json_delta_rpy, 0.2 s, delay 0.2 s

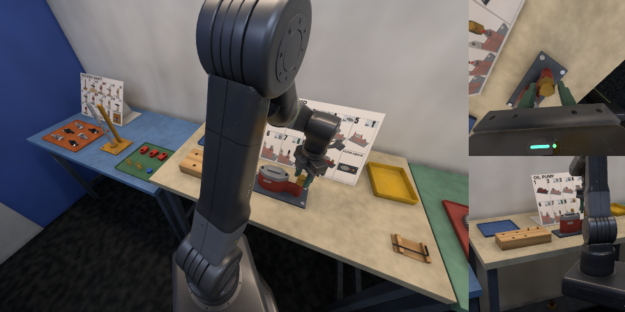R 246 -363 965, -1 1 -100, -100 -5 0, 44. Camera -90 -22 1477, 70 -18 -69, -25 -97 0

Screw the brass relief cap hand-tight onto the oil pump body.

{"arm": {"position": {"x": 0.5, "y": 0.2, "z": 0.4}, "rotation": {"roll": -0.1, "pitch": -0.5, "yaw": 0.0}, "grip": 0.00}}
